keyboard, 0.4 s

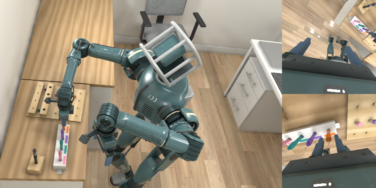R -156 1311 969, 0 100 0, -8 0 100, 34. L 39 978 612, 0 100 0, -42 0 91, 110. Base. Camera 1428, 14 72 68, 98 -19 0

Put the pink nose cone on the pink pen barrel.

R> r34 w1
